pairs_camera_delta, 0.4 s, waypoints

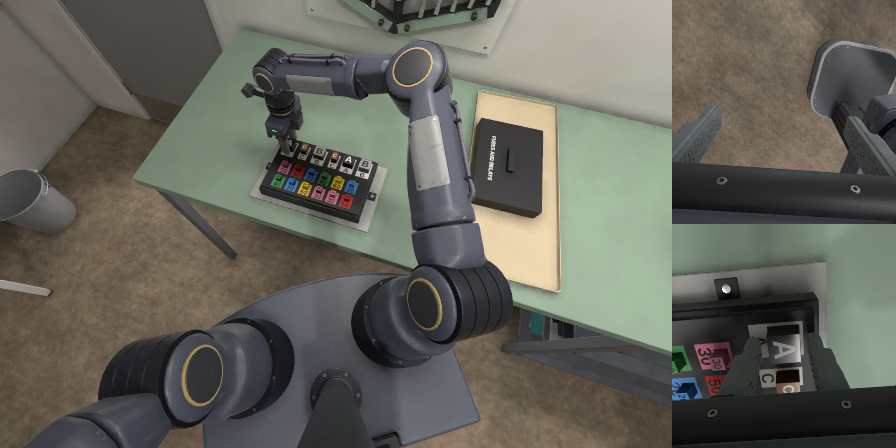R -128 -225 835, 0 41 91, 32 -86 38, 41. L -496 143 360, 0 40 92, 94 -32 14, 110. Base. Head -15 66. Camera 744, 0 -40 -91

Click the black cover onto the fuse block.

R: position x=+5 y=-12 z=-27 rotation rx=-0.2 ry=+0.1 rz=-0.1 grip=+4 | L: position x=+1 y=+0 z=+1 rotation rx=+0.0 ry=+0.0 rz=+0.0 | base forward=+0 left=+0 turn_left=+0.0
